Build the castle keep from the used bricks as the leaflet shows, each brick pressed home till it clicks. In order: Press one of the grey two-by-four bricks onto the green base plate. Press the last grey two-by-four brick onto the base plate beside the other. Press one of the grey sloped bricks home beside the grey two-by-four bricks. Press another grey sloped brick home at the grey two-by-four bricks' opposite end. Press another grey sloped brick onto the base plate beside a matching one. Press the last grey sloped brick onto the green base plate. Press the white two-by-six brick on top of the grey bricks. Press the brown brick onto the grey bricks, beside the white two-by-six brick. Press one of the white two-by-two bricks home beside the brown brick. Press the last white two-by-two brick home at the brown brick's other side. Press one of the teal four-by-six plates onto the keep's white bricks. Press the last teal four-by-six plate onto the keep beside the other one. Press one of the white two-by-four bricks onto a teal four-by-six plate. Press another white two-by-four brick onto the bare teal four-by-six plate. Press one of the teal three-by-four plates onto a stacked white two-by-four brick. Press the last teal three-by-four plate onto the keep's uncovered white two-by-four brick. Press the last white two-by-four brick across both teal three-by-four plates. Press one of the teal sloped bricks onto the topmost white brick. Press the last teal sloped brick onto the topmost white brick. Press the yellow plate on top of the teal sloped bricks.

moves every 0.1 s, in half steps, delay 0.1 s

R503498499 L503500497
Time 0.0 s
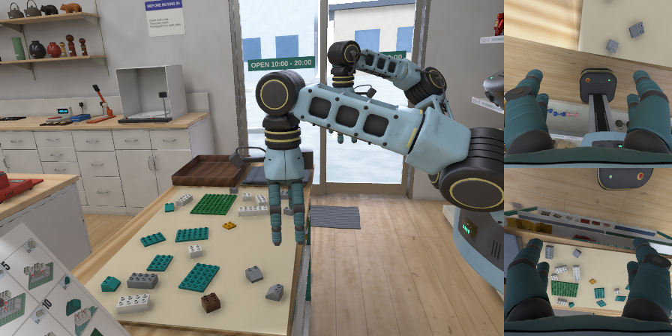C518 R559558493500600500497500400112t519434631i519566631m481566631r481434631e628530514 L507569386500600500503500600112t519566631i519434631m481434631r481566631e574542361

hold
hold
R502500496
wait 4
R503498499
hold
R503494499 L503496499
R503484497e498486499 L503486499e499490502
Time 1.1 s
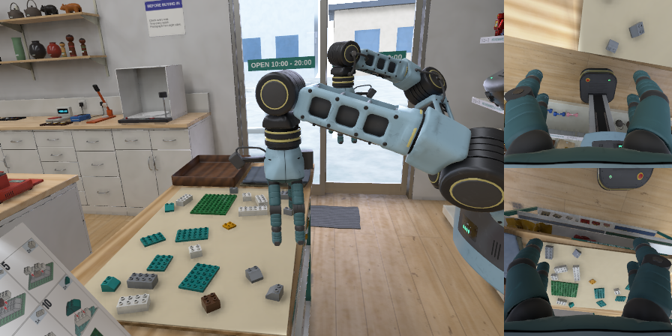C518 R559558493500600500497500400112t519434631i519566631m481566631r481434631e628530514 L507569386500600500503500600112t519566631i519434631m481434631r481566631e573543361

R503470497e498470499 L503470497e497472501
R503456497e498454499 L503454497e497458501
R503442497e497446497 L503442497e496456509
R501434498e494442493 L503436497e492460516
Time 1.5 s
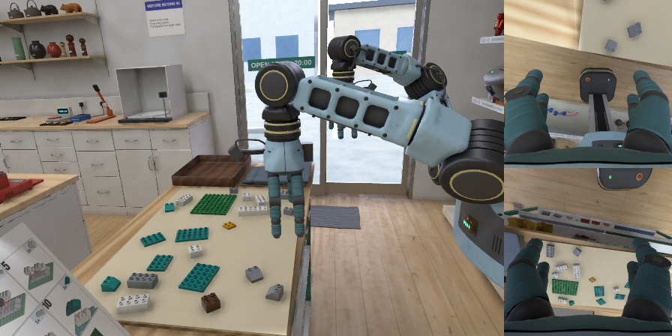C518 R560553493500600500497500400112t519434631i519566631m481566631r481434631e628526513 L507565386500600500503500600112t519566631i519434631m481434631r481566631e573538361

R501438498e494446495 L503440497e494458513
R501448498e496450498 L503448499e497456505
R503452499e497450501 L503452499e497452501
R503448499e498448499 L503448497e497452501
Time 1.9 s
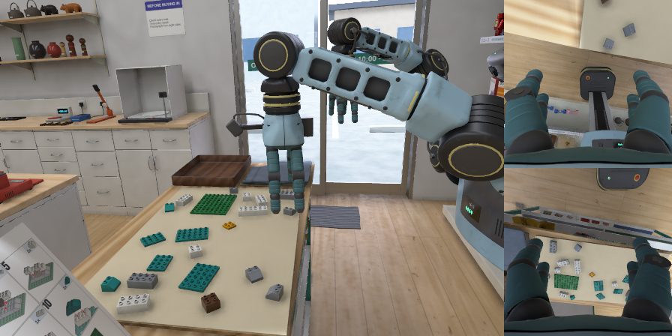C518 R559543493500600500497500400112t519434631i519566631m481566631r481434631e628516513 L507554386500600500503500600112t519566631i519434631m481434631r481566631e573530363

R503446497e498448499 L503448497e497452501
R503446497e496448498 L503448497e498452504
R503448497e496448498 L503448497e499452502
R501448498e498448499 L503448497e499452502
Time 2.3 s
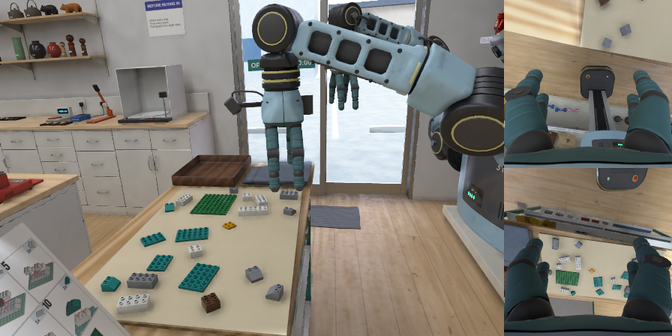C518 R559533493500600500497500400112t519434631i519566631m481566631r481434631e628505513 L507544386500600500503500600112t519566631i519434631m481434631r481566631e573519363

R501448498e498448499 L503450497e498450499
R503454497e498450504 L503456497e501446494
R503466497e499458506 L503466497e504446486
hold
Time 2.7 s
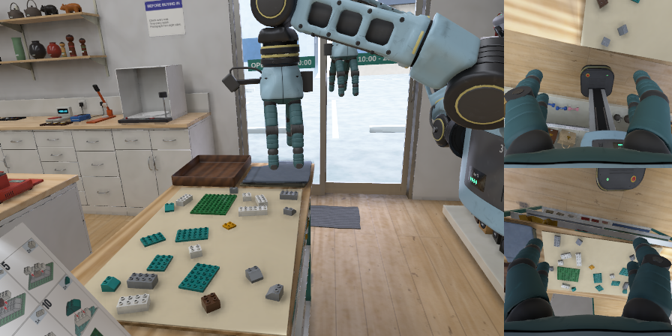C518 R559525493500600500497500400112t519434631i519566631m481566631r481434631e628498513 L507537386500600500503500600112t519566631i519434631m481434631r481566631e573512362

hold
hold
R501496498
hold
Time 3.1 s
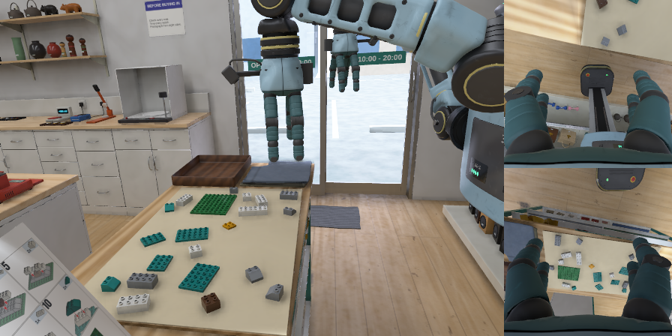C518 R559523493500600500497500400112t519434631i519566631m481566631r481434631e628495514 L507535386500600500503500600112t519566631i519434631m481434631r481566631e574507361

hold
R503498497
B504496497
B510489491
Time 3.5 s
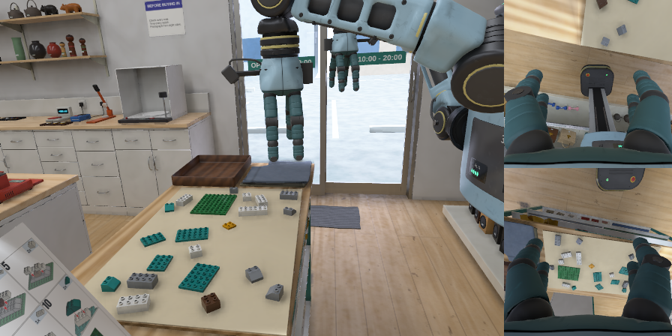C518 R560523493500600500497500400112t519434631i519566631m481566631r481434631e628495514 L506534386500600500503500600112t519566631i519434631m481434631r481566631e573507362

B517481485
B523474480
B529468475
B534462470
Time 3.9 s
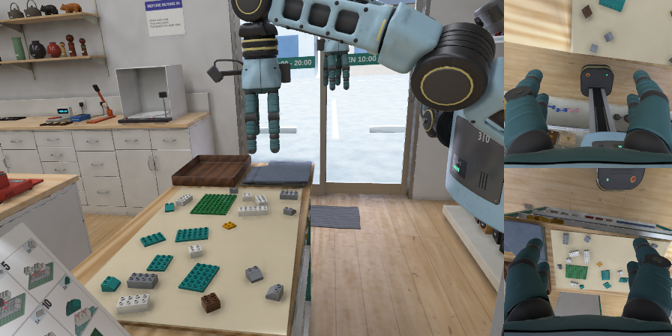C518 R556523506500600500492500400112t519434631i519566631m481566631r481434631e625495522 L498535402500600500508500600112t519566631i519434631m481434631r481566631e565508372

B538457466
B541453463
B543451462
B544450461
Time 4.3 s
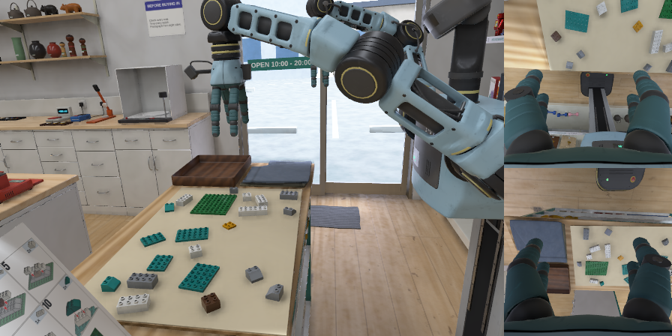C518 R550523535500600500481500402112t519434631i519566631m481566631r481434631e621495543 L481534438500600500518500598112t519566631i519434631m481434631r481566631e546508399

B544450461
B543451462
B540453464
B537458467
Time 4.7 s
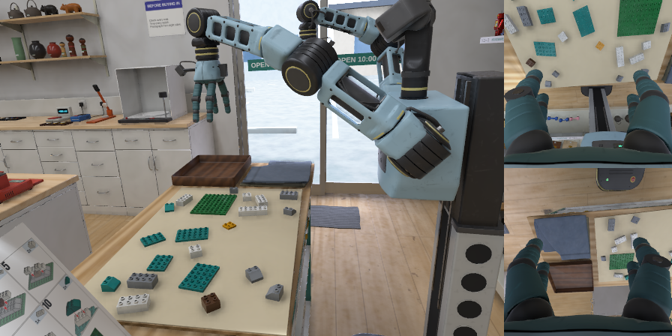C518 R547523569500600500470500405112t519434631i519566631m481566631r481434631e619495568 L467535481500600500530500595112t519566631i519434631m481434631r481566631e527507434

B533463471
B528469475
B522475481
B516483486
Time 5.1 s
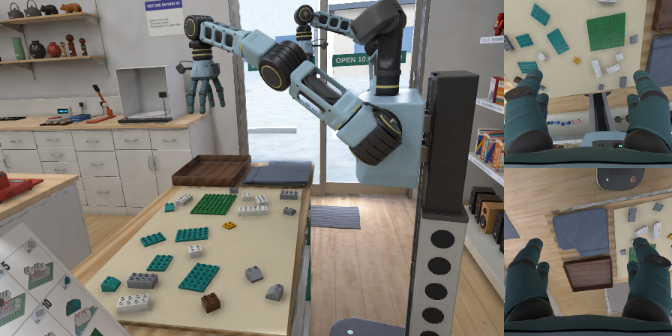C518 R548523595500600499462500408112t519434631i519566631m481566631r481434631e620495590 L461534514500600499538500592112t519566631i519434631m481434631r481566631e515507466

B509491492
hold
hold
hold
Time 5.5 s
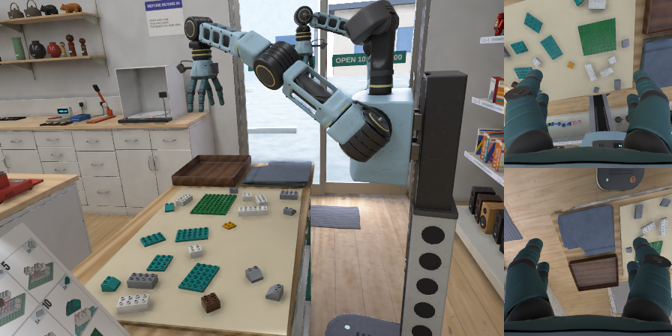C518 R549523598500600500460500408112t519434631i519566631m481566631r481434631e620495592 L460534519500600500540500592112t519566631i519434631m481434631r481566631e513507470

hold
hold
hold
hold
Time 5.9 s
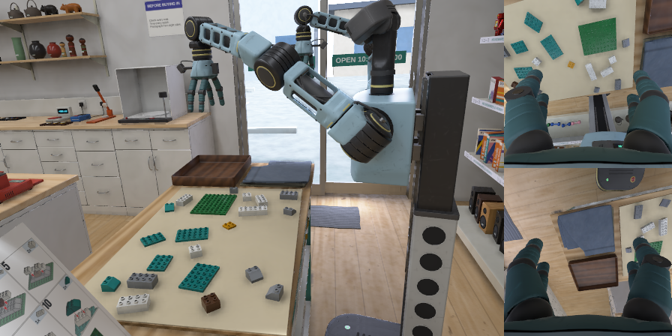C518 R548523599500600500460500408112t519434631i519566631m481566631r481434631e620495592 L460534519500600500540500592112t519566631i519434631m481434631r481566631e513508470

hold
L497510479t500495500i500505500m500505500r500495500
L489526462500498500500t500488500i500512500m500512500r500488500e485490447
L477546434500496500500t500488500i500512500m500512500r500488500e473492410
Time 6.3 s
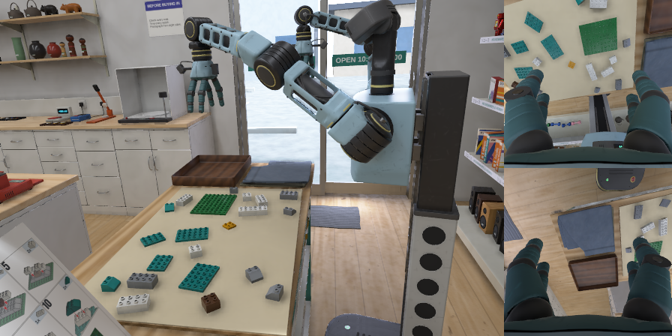C518 R549523598500600500460500408112t519434631i519566631m481566631r481434631e620495592 L460535517500600500540500592110t519563631i519436631m481436631r481564631e513507469

L470560411500494500500t500489500i500511500m500511500r500489500e463504388
L463568393502494501500t500489500i500511500m500511500r500489500
L461572385502494501500t500489495i500511497m500511497r500489497e468526384
L460574382500494500500t500489490i500511493m500511493r500489493e474532393
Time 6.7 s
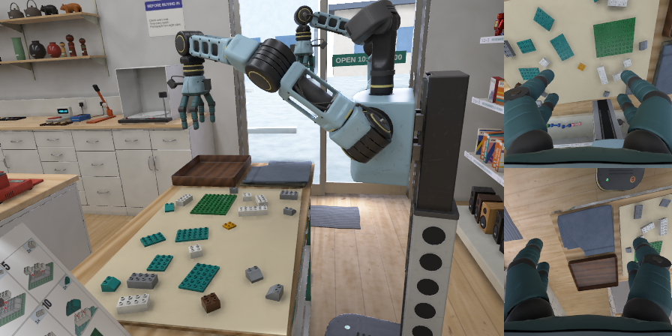C518 R548523598500600500460500408112t519434631i519566631m481566631r481434631e620495592 L454546502500600500536500593081t519548631i519451631m481451631r481549631e508506451

L460578382500492500500t500483482i500514486m500514486r500486486e475544401
L458578381500492500500t500486485i500516483m500516483r500484483e482548410
L458578381500492500500t500489489i500513486m500513486r500487486e484556415
L459578380500494500500t500491494i500509490m500509490r500491490e487558423
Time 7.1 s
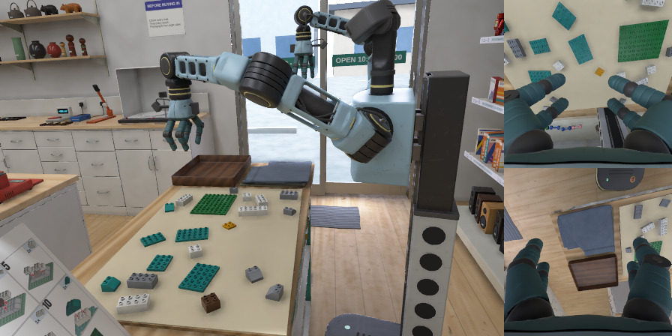C518 R549523598500600500460500408112t519434631i519566631m481566631r481434631e620495593 L446560481500600500532500595044t519529614i519468617m481468617r481532617e503513432

L459578380500492500500t500492497i500508494m500508494r500492494
L458578381t500493498i500508496m500508496r500492496e496556441
L460578382497492501500t500497499i500505499m500505499r500495499e497556450
L460578382497492501500t500494498i500504497m500504497r500496497e497552459
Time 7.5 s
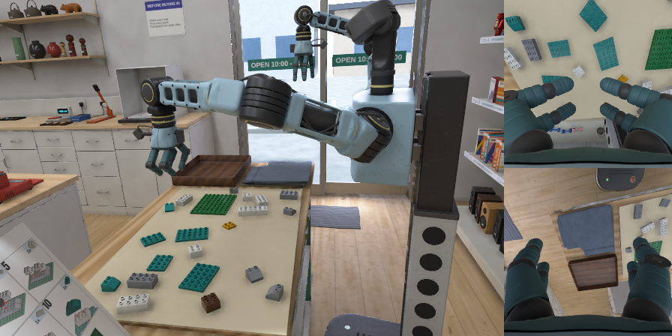C518 R549523598500600500460500408112t519434631i519566631m481566631r481434631e620495592 L438574461500600501528499596026t519520609i519478609m481478609r481522609e502523419

L458578381497492501500t500499500i500503500m500503500r500497500e499544469
L458578381499492502500t500497498i500506497m500506497r500494497e496548476
L459578384499494502500t500501501i500502501m500502501r500498501e494550484
L461578389499494502500
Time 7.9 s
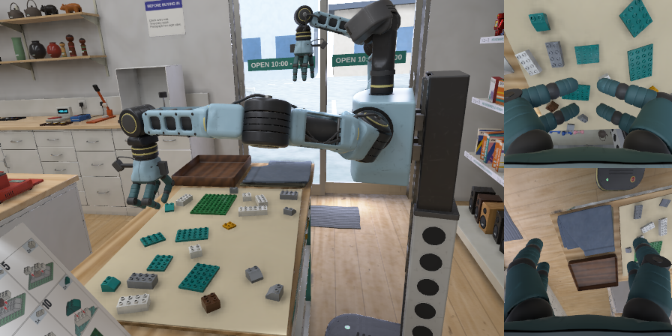C518 R549523598500600500460500408112t519434631i519566631m481566631r481434631e620495592 L429590437501600500523499597017t519517608i519483608m481483608r481517608e502534412

L465578400499494502500
L472576423
L481574445499496502500
L489570471
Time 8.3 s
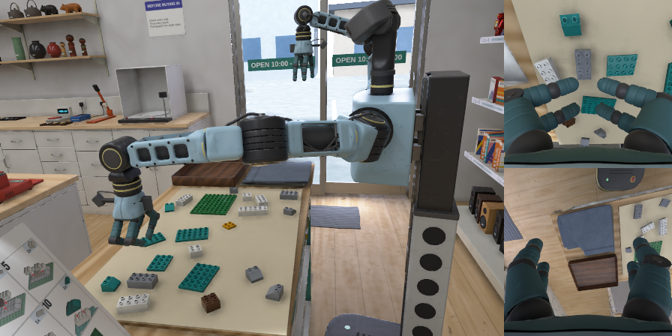C518 R548523598500600500460500408112t519434631i519566631m481566631r481434631e620495592 L424602423501600501521499598019t519518609i519482609m481482609r481518609e500540412

L496564489
L500560500
L502556501
L502538501
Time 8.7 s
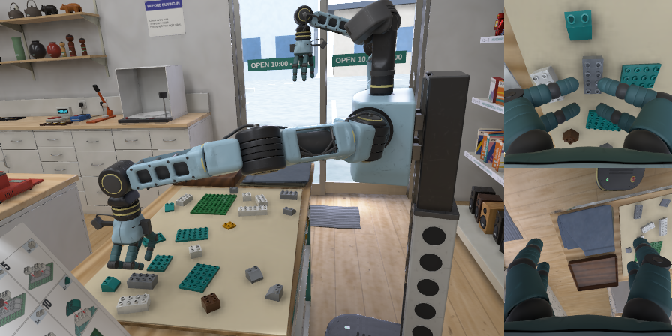C518 R548523598500600500460500408112t519434631i519566631m481566631r481434631e620495592 L423614420501600500520500598019t519518609i519482609m481482609r481518609e499546414

hold
hold
hold
hold
hold
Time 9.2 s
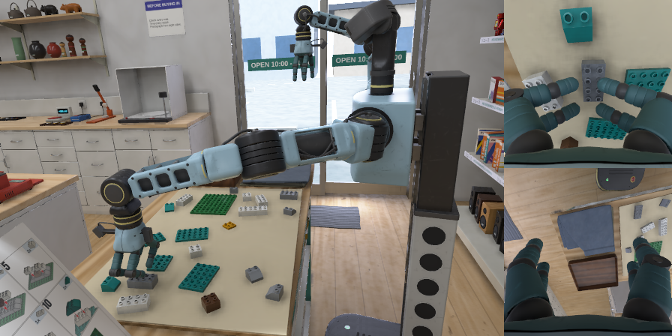C518 R549523598500600500460500408112t519434631i519566631m481566631r481434631e620495592 L423618420500600500520500598019t519518609i519482609m481482609r481518609e498548415

hold
L504496502
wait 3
L506508507500498500500
L507518510500496500500
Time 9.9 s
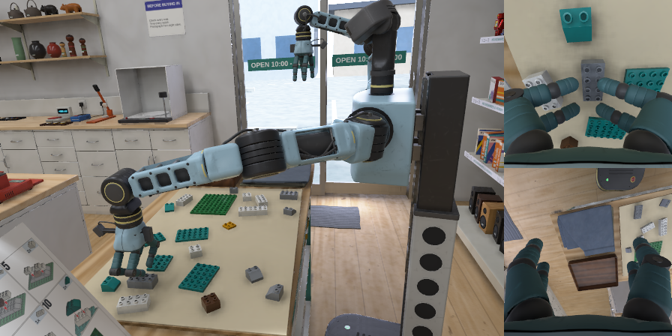C518 R548523598500600500460500408112t519434631i519566631m481566631r481434631e620495592 L423618420500600500520500598019t519518609i519482609m481482609r481518609e498548414

L507524510500494500500
L506524507
L505520504
L504514502
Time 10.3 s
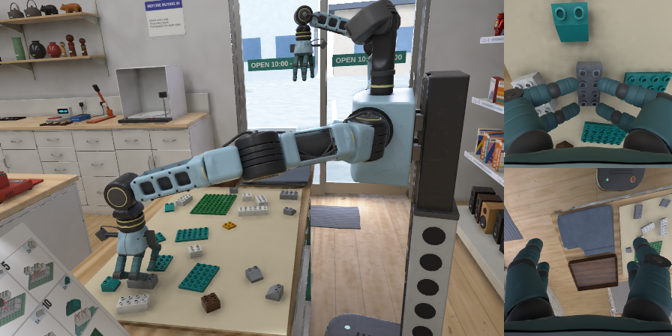C518 R548523598500600500460500408112t519434631i519566631m481566631r481434631e620495592 L424621422500600500517500599019t519518609i519482609m481482609r481518609e498549415

L502506501
hold
hold
Lt500495500m500505500r500495500
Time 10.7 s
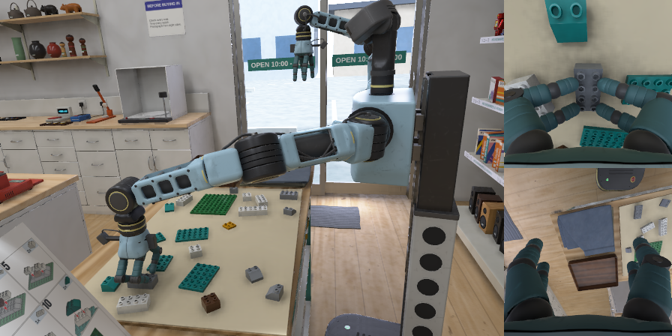C518 R549523598500600500460500408112t519434631i519566631m481566631r481434631e620495592 L424623422500600500517500599019t519518609i519482609m481482609r481518609e498550415

hold
Lt500495500m500500499r500501500
Lt500499499i500502499m500503498r500498499
Lt500499497i500505497m500505496r500496497
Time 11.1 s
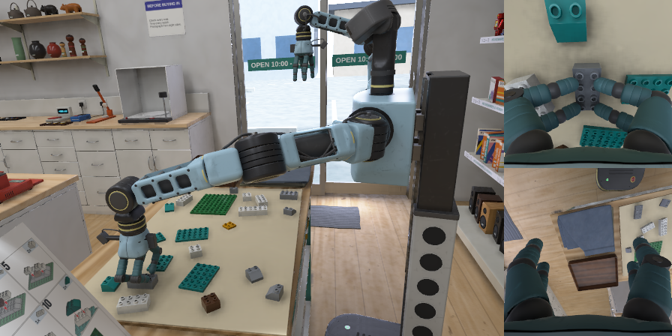C518 R549523598500600500460500408112t519434631i519566631m481566631r481434631e620495592 L424623422500600500517500599015t519513610i519482609m481483609r481516609e498550415

Lt500500498
Lt500498499i500505498m500504499r500495498
Lt500497499i500505498
Lm500505498r500494497
Lt500496498i500506497m500506497r500493496
Li500507496m500507497
Lm500507496r500492495
Lt500495497i500508495m500508496r500491495
L503490499
L503480503500498500500
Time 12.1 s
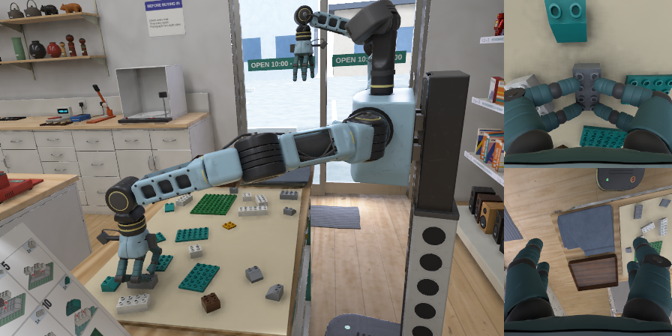C518 R549523598500600500460500408112t519434631i519566631m481566631r481434631e620495592 L424623422500600500517500599014t519514609i519484609m481485609r481515609e498550415

L508470521500492500500t500496497m500507496r500492495
L515466544500482500500t500497498i500506496m500506497r500494496
L524474577500470500500
L531482605500460500500e502470505
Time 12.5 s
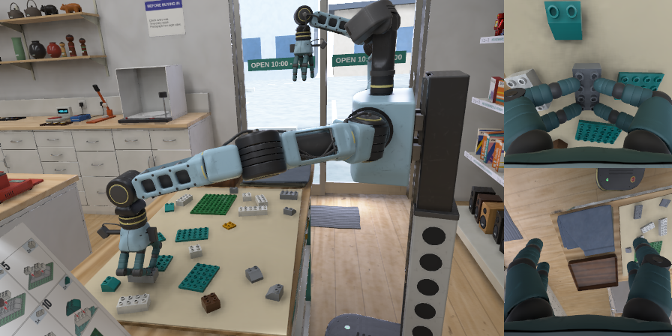C518 R548523598500600500460500408112t519434631i519566631m481566631r481434631e620495592 L425620425500600500512500599014t519514609i519484609m481485609r481515609e499547414

L537490629502450501500t500496498i500507496m500507496r500493495
L540492642502446501500i500508495r500492494
L542492647500442500500t500495497i500509495m500508495r500491494
L543492650501442498500
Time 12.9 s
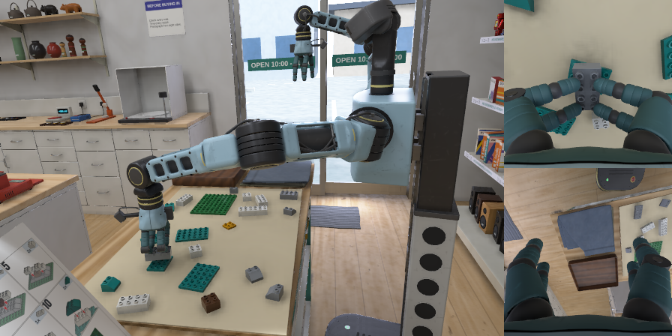C518 R548523598500600500460500408112t519434631i519566631m481566631r481434631e620495592 L430617446499600500485500599014t519514609i519484609m481485609r481515609e498543415

L543492650501442498500
L543494650503442499500
L543494650502442501500e480486587
L543496650502442501500
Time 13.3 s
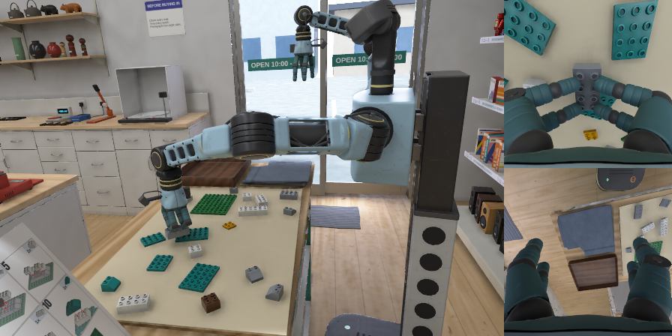C518 R548523598500600500460500408112t519434631i519566631m481566631r481434631e620495592 L437616472500600500451500587013t519514609i519484609m481484609r481515609e495540426

L544498648500442500500
L544502648501442498500
L542502647502442501500
L540504646502442501500
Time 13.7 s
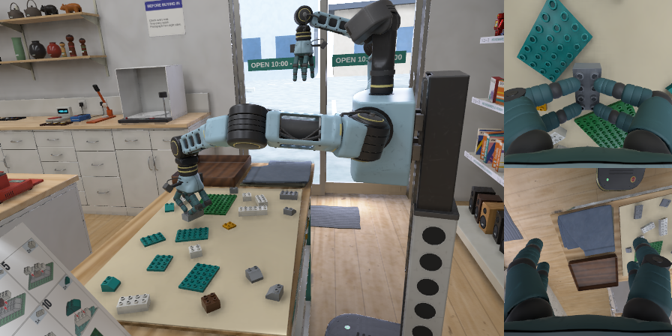C518 R549523598500600500460500408112t519434631i519566631m481566631r481434631e620495592 L444616499500600499424500565013t519514609i519484609m481484609r481515609e493539443

L540504637502446501500
L537504625502450501500
L530506597502460501500
L521510569502472501500
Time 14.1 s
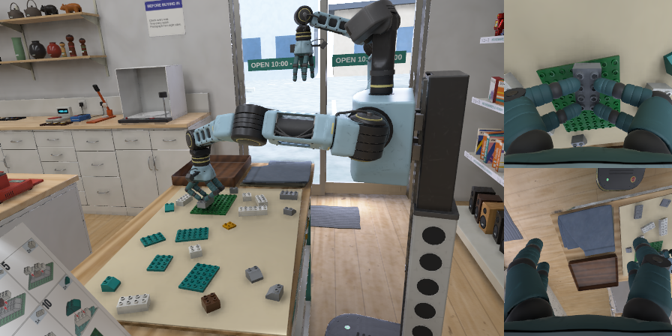C518 R549523598500600500460500408112t519434631i519566631m481566631r481434631e620495592 L451617524500600499407500536013t519514609i519484609m481484609r481515609e495542464

L511512538502484501500
L504514515t500496498i500507495m500507496r500492495
Lt500497499i500506496m500506497r500493496
L502504496
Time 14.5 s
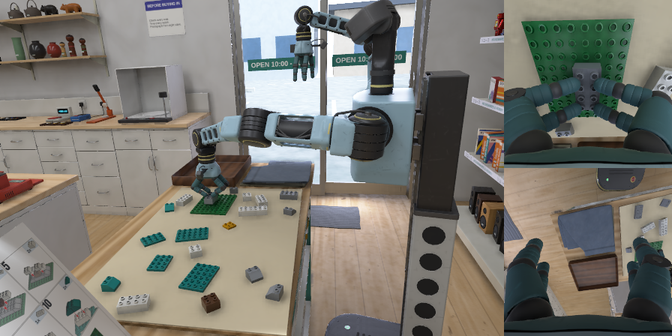C518 R549523598500600500460500408112t519434631i519566631m481566631r481434631e620495592 L454619533500600500403500524013t519514609i519484609m481484609r481515609e498546473

hold
Lr500493495
hold
hold
hold
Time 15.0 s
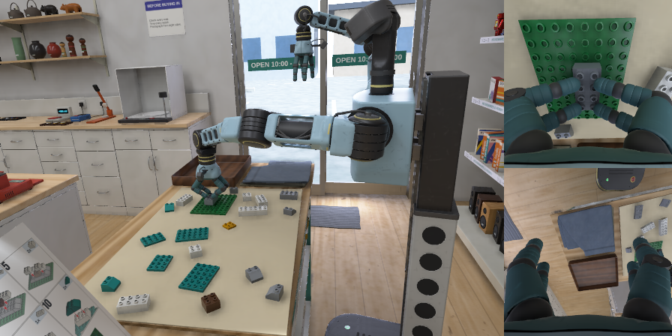C518 R549523598500600500460500408112t519434631i519566631m481566631r481434631e620495592 L454620533500600500403500524013t519514609i519484609m481484609r481515609e498547473

hold
L501500494
hold
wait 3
L497498501
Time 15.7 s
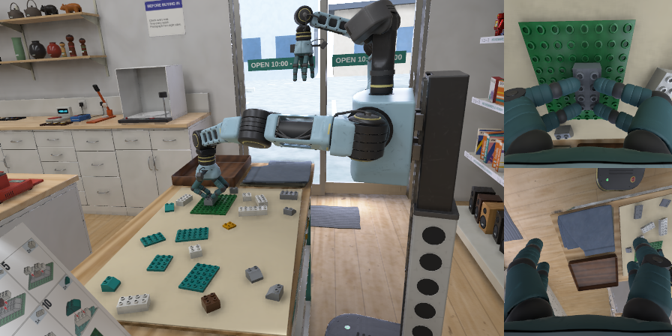C518 R549523598500600500460500408112t519434631i519566631m481566631r481434631e620495592 L453620533500600500403500524013t519514609i519484609m481484609r481515609e498547473

L494498504503498499500
L496498505
L497500501
L501502498
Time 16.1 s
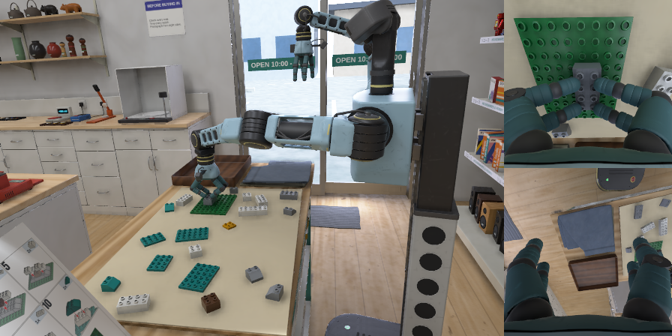C518 R549523598500600500460500408112t519434631i519566631m481566631r481434631e620495592 L452620534501600501403500523013t519514609i519484609m481484609r481515609e499548474

L502504496
L502504496
L502506496
L502510496
